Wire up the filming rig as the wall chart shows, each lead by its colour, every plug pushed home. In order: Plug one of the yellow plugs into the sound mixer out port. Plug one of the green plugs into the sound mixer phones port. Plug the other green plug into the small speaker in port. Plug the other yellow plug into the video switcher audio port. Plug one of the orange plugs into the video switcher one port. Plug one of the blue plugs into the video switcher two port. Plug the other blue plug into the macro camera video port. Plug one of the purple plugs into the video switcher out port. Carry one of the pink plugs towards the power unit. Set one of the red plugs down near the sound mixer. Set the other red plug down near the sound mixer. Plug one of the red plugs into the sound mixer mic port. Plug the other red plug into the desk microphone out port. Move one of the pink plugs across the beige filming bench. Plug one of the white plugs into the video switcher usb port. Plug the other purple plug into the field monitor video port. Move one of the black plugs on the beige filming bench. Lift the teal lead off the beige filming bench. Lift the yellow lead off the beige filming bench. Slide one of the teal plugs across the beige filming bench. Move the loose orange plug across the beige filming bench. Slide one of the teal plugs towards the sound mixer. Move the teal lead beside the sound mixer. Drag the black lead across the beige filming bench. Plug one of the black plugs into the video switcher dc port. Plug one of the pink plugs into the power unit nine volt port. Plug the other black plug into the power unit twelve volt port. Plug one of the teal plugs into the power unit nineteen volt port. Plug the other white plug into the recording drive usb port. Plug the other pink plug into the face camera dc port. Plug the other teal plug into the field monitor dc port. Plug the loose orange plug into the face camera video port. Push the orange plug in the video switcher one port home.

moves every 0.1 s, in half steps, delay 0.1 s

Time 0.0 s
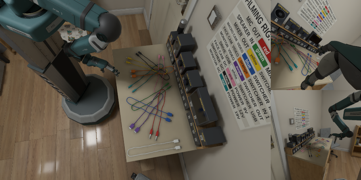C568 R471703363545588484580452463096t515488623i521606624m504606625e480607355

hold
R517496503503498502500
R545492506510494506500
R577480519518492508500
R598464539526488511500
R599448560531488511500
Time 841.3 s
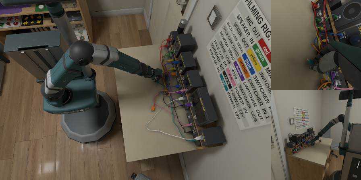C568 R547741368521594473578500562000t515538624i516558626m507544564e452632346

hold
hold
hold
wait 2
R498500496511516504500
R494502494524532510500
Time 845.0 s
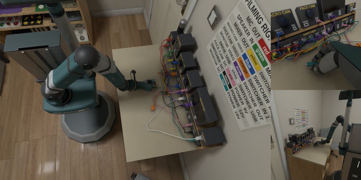C568 R539744368549557566580500440002t513536624i519561626m507545563e457635343

hold
Rt498498500
hold
hold
hold
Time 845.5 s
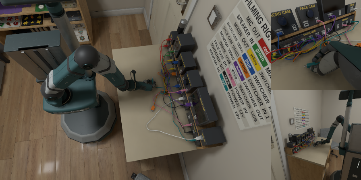C568 R539744368549557566580500440004t512535624i519562626m507545563e457635343

hold
R499502502t502502501i497494499m499498512
R501502503
Rt502499500i498498499
R501500503t501504498i500495498m500501501
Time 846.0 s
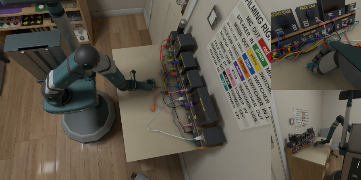C568 R539744368549557566580500440002t514535624i516560626m506543572e457635343

Rt501506498i501495498m501500497
Rt500505499i501497499
Ri501497499m500500497
Rt499504499m500500497
Rt499505499i500496499m500500497
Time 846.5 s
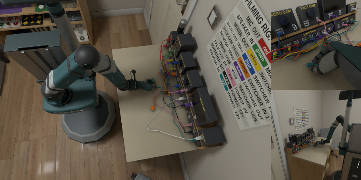C568 R539744369549557566580500440001t514535624i516559625m507543571e457635343

Rm500500497
R500500500
hold
Rt499507498i501493499m500501499
Rt500511496i502490497m500501498
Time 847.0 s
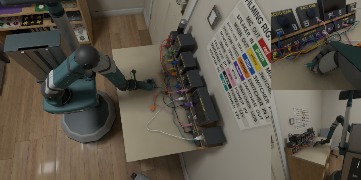C568 R539744369549557566580500440001t513535624i516559625m507544567e457635343

Ri502489496m500500497
Rt500512496i502489496m500500497
R498498499t499512496
R495484497
R491468492m500501499
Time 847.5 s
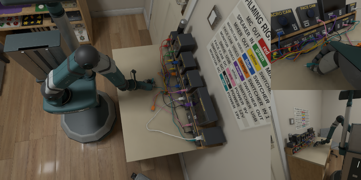C568 R539744369549557566580500440000t513536624i517557625m507544564e457635343

R485460486499502502500
R482462480500504504500
R480466474501506505500
R475472467500508507500
R471470458501510510500
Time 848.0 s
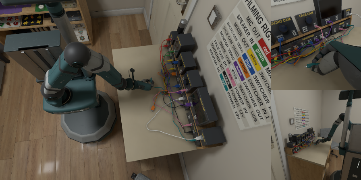C568 R536735364549558565579502438000t510537623i517557625m507545563e448627340

R469468450502512513500
R473468440504514514500
R479472437504516514500t504514496i501488496
R491476432505518515500t504516495i501485495
R498480429505520515500t504518493i502483493
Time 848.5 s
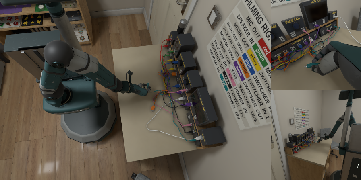C568 R529728351550562561570512430000t510537623i517557625m507545563e435619335

R507482425506522513500t504516494i503484494
R512484424507522511500t504518493i503482493
R517486420507522511500t505516494i503485494
R517486420506522513500t504514495i502487495
R515488427507520511500t504511496i502489496
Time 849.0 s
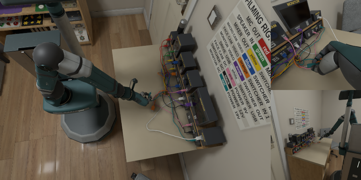C568 R531723332554564555554524419000t510537623i516557625m507545563e430616330

R512490440507518509500t504513496i502488496
R506494462t503512496i502489496
Ri501490497
Rt502511497
R499500497
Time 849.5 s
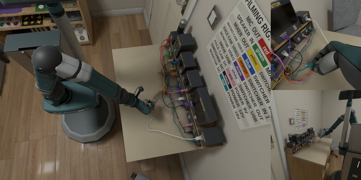C568 R534721321556565551542531415000t511537623i517557625m507545563e430617327

hold
hold
hold
hold
hold
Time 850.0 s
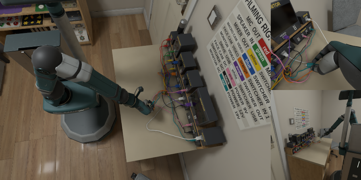C568 R534721320556565551542531415000t511537624i516558626m507545563e430617327

hold
R522496501506504506500
R546492501510508511500
R561492503513510514500
R563492502514510515500t502514495i502487495
R557490501513510514500t502516494i503484494
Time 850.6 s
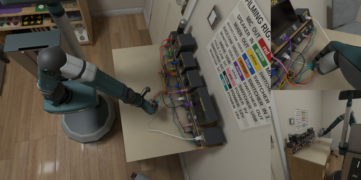C568 R541720321554566553536538415000t511537624i516558626m507545563e434619327

R547492502510510511500t503518493i503482493
R527494502t504521492i504480492
Rt505522491i504478490
Rt505520492i501481492
Rt507509497i495492496
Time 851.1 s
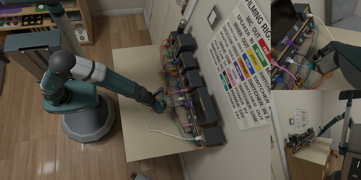C568 R551719322552566554528547416000t507541622i523554625m507545563e441622327

Rt511506499
hold
R500500500i500489496 B506500500
Rt505511497 B520500500
B536500500
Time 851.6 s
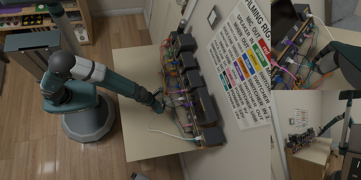C568 R551719321553566554528547416000t510537624i516557625m507545563e441622326

Rt501512496 B544500500
B541500500
B529500500
hold
hold
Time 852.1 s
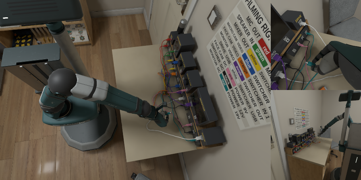C568 R554719302552566554528547416000t509537623i516557625m507545563e444622308

hold
R499500497
hold
hold
hold
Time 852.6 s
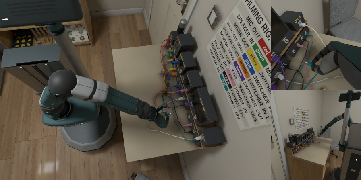C568 R554719302553566554528547416000t509537623i516557625m507545563e444622307

hold
R512498495502504504500
R525498494505506507500
R531500490506508510500
R532498489506510510500t501513496i503485495
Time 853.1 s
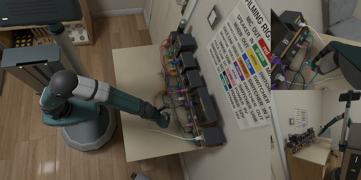C568 R557719302552566554525549416000t509537623i516557625m507545563e446623307

R532496489506510510500t500516494i503483493
R531498490507510509500t500518493i503481492
R531498490507510509500t503521492i503481491
R531498490506508510500t507522492i504480491
R532498489506508510500t510522492i504481491
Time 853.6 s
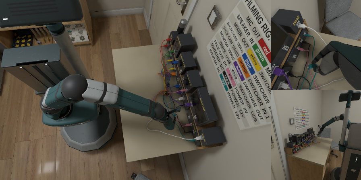C568 R565718299551567554513556418000t501539622i517552624m507545563e453629306

R530498488506510510500t518520494
R529496489506510510500t512506499i500498499
R531498490504510509500t509505499i500499500
R531498490505508507500t507489507i497516509m500498512
R519500495504506505500t506490506i497514508
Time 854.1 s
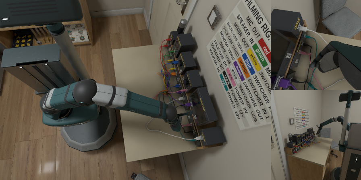C568 R573718297549569553500561420000t509553618i520537617m507546563e462636304

R505498499t507492504i498511505
R500498500500500500500t508504499i500498499m500500501
Rt509511496i502492496m500500497
Rt507503499i501500500
R495498497498496499500t506499501i500504502
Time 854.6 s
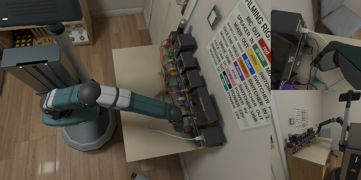C568 R576718296548570553497562421000t508552620i519539620m507544572e464639304

R481494489491486492500t505492503i499511503m500499500
R463490481484474484500t504483504i499519504m500500502
R447484471475464479500t503479504i499523504m500500503
R438480468467458476500t503480504i499522505
R435480464463458476500t504488502i499513503
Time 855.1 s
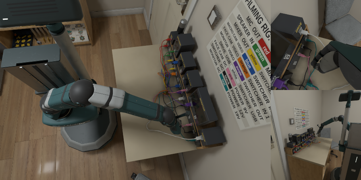C568 R569716292546571553516552416000t509541622i519552623m507544573e457632303

R438482468462462478500i498504501
R450488475468470484500t502499500
R466492483477480489500
R484496491t501500500
Rt501500500
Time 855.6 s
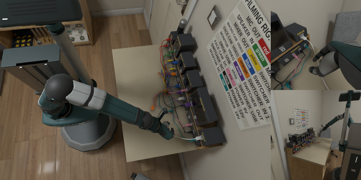C568 R555713285544578544549521415009t513530624i516564625m507544574e442622303

Rt502500500i499500500
hold
Rt501500500 B498500500
B491500500
B478500500
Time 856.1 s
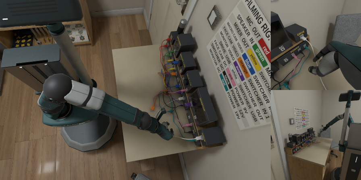C568 R555712285544578544549520415010t515530624i515564625m507544574e442621303

B463500500
B451500500
B442500500
B438500500
B437500500
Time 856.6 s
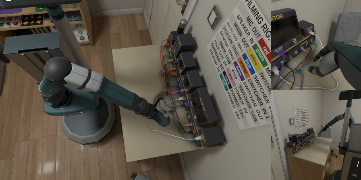C568 R552712304544578544549520415010t515530624i515564625m507544574e439621322

B440500500
B447500500
B457500500
B468500500
B483500500
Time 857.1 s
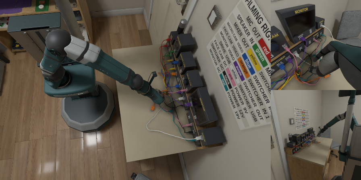C568 R547712333544578544549520415010t515530624i515564625m507544574e434621351

hold
hold
hold
hold
hold
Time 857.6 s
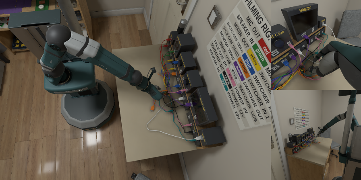C568 R546712337544578544549520415009t515530624i515564625m507544574e433621355

R500502496
R507508481496498500500
R513514459489496498500
R518522441486496496500
R522526432484496495500
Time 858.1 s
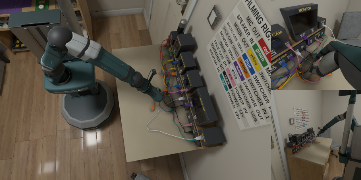C568 R548714333544579542550517415009t515530624i515564625m507544574e435623354

R524528428483494497500
R525530429482494499500
R531538439485494498500
R535546449488496497500
R533544464489496498500
